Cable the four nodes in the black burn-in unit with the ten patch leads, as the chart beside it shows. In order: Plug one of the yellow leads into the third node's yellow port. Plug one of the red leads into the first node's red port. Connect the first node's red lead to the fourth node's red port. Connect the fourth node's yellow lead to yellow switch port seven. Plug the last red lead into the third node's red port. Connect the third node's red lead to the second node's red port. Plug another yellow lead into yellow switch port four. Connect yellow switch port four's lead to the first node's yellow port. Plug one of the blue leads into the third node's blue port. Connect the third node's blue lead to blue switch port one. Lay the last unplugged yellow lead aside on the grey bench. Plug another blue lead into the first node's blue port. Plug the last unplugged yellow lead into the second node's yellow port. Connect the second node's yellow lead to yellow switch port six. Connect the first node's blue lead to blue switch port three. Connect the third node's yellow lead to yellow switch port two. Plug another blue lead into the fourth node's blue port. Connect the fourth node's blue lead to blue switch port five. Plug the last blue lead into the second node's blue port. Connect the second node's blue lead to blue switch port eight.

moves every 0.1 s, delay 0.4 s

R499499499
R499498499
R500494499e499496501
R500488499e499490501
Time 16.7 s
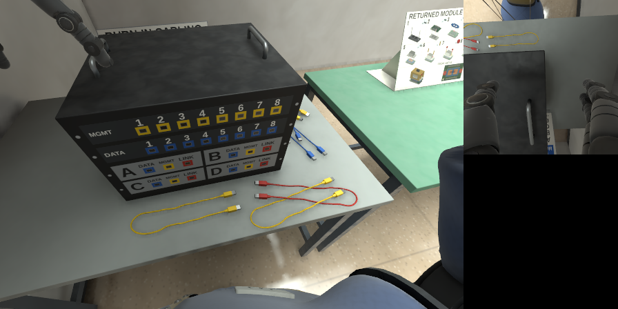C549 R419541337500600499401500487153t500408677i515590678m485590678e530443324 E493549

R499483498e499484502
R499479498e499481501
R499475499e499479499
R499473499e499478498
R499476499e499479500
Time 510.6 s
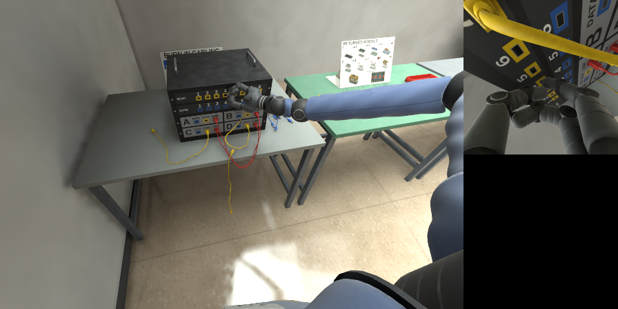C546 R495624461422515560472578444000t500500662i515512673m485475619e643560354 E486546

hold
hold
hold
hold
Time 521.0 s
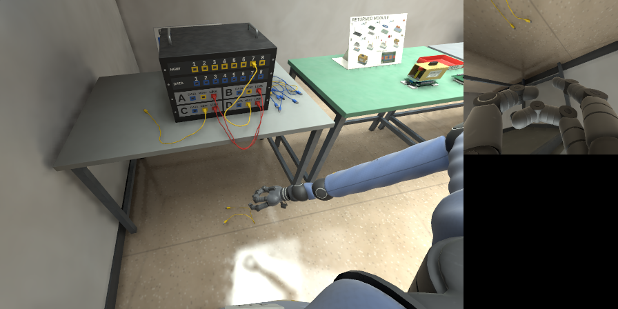C546 R526727383427563526455485412000t500485662i515531678m485475619e654586339 E486546

R488554526492509501500e460544509
R483551530494507500500e456543509
R478541533496505500500e455538509
R477532532498504499500
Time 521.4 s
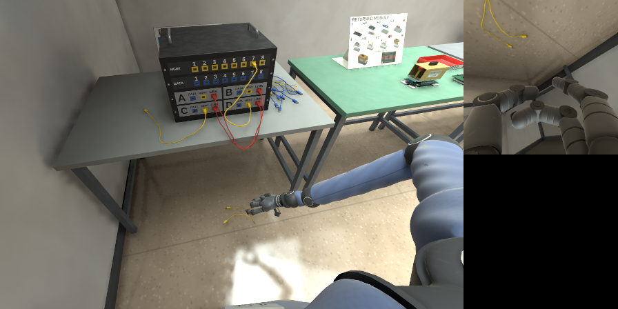C546 R524757390429566525442465426000t500485662i515531678m485475619e641604345 E486546

R481520526
R486511519500501499500
R492504511
hold
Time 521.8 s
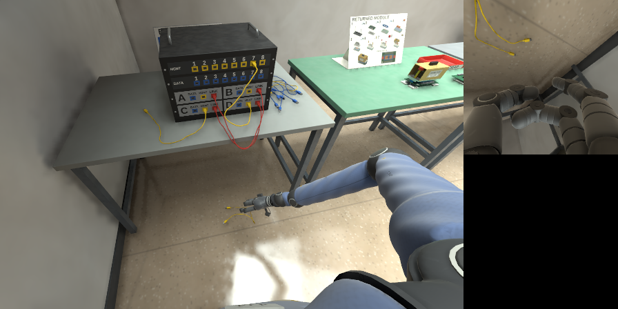C546 R517777403429567525437458435000t500485662i515531678m485475619e623621348 E486546

hold
hold
hold
hold
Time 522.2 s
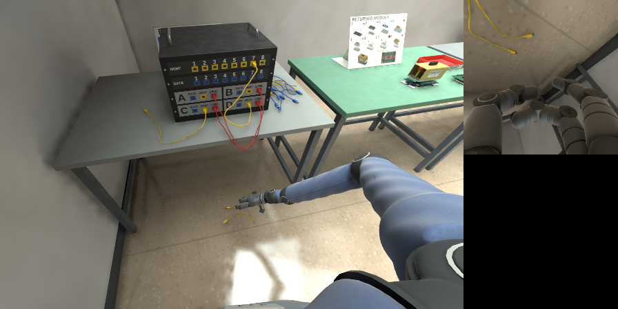C546 R512782409430567525436457436000t500485662i515531678m485475619e613628350 E486546

R500499500
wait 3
R506498492
R513498484
R517498480498501499500
R516498481495501498500e511492499
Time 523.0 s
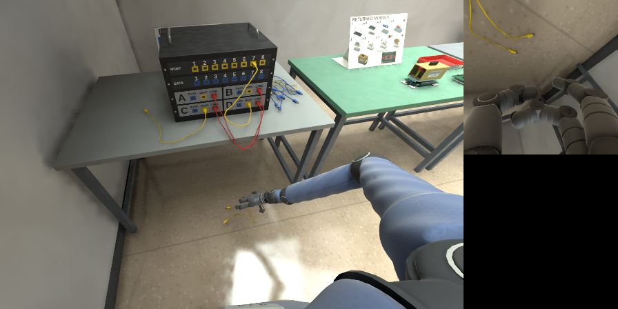C546 R512782409430567525436458436000t500485662i515531678m485475619e613628350 E486546

R509498488493501498500
R503498496493501498500
R500499499495501499500
hold
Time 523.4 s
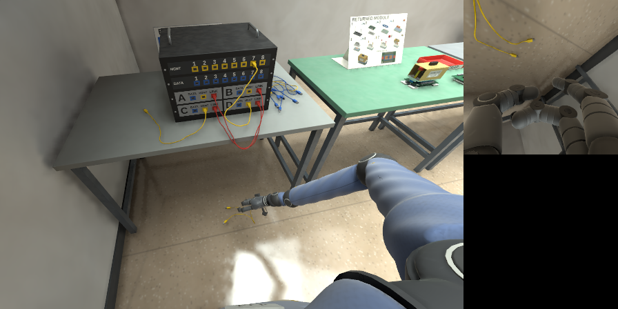C546 R516782404431568525435458437000t500485662i515531678m485475619e618627348 E486546

hold
hold
hold
R500501500
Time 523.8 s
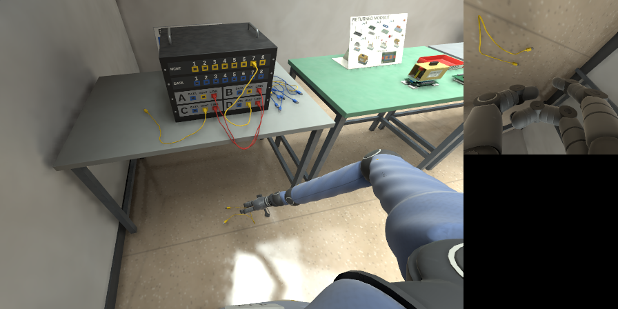C546 R519782401433572520433454442000t500485662i515531678m485475619e619624349 E486546

R500505499e498508500
R500509499e499512500
R500512500e499515500
R500513500e499517500
R499518499e498521500
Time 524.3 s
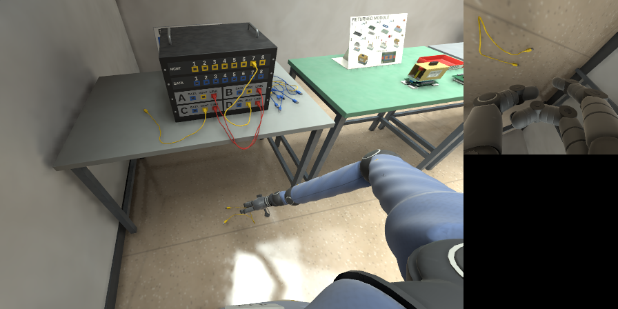C546 R519783401433572520433453442000t500485662i515531678m485475619e619624349 E486546

R499521499e498525499
R500524500e497527498
R500525500e496528498
R500522500e497525499
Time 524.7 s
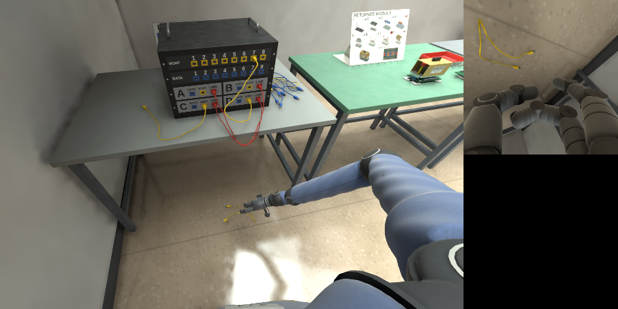C546 R519783401433572520433453442000t500485662i515531678m485475619e619622350 E486546

R500520499e498524500
R500520499e499524499
R499520499e498524499
R500519500e499523500
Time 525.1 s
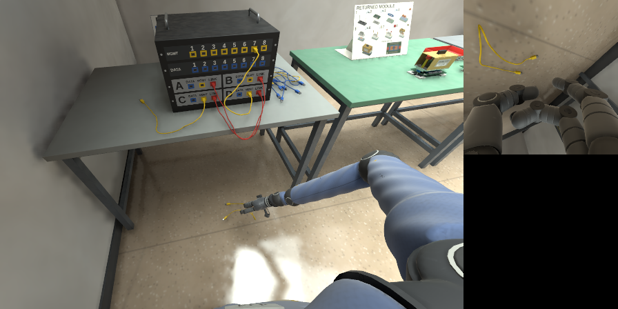C546 R519784401433572520433453442000t500485662i515531678m485475619e618624349 E486546

R500520500e498524500
R500520500e499524499
R499520499e498524499
R500519500e499523500
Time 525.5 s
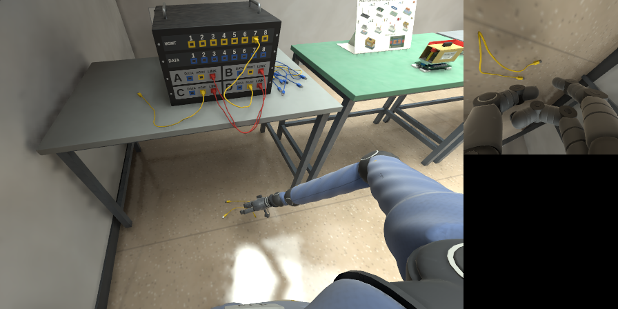C546 R519784401433572520433453442000t500485662i515531678m485475619e618624349 E486546

R500520500e498524500
R500519500e499523500
R500520499e498524499
R500520500e498524499
